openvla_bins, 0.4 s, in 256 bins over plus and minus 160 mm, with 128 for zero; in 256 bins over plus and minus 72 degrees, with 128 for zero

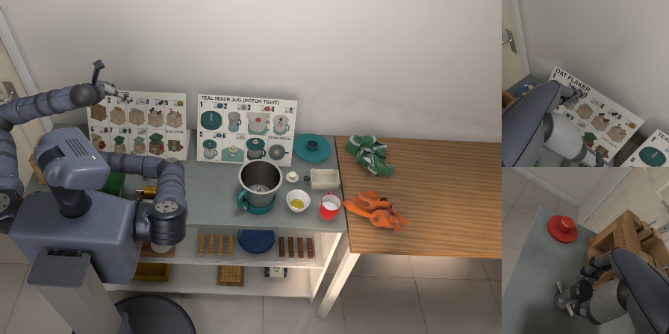R -700 76 1667, -5 63 78, -94 -28 17, 24, tips 15 27 125, 25 66 126, 6 66 125, -10 40 59, -21 40 53. L -460 -260 1477, 58 9 81, 70 46 -55, 96, tips 15 12 123, 21 -106 124, 4 -106 125, -13 -107 122, -28 -104 102. Base. Camera 1460, 5 -63 -78

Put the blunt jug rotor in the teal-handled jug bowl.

129 117 115 128 128 128 25 128 128 128 128 128 128 128 128 128 128 129 127 128 129 126 128 128 128 128 128 128 255 128 128 128 128 128 128 128 128 128 128 128 128 128 128 128 128 128 128
